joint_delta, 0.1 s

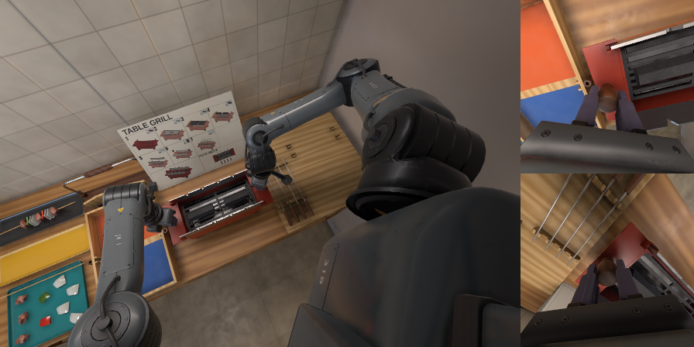R joints 12 60 -47 116 -74 -40 118, 274 -306 140, 0 0 -100, -14 99 0, 30. L joints 71 -18 -120 30 -62 10 -105, 522 -56 139, -1 0 -100, -95 -33 0, 30. Torso joints 786. Base. Head -69 69. Camera 180 -52 933, 13 -34 -93, -93 -36 0

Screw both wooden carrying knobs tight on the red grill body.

R482492525499489494735515 L525502431543543551324515 B500500500
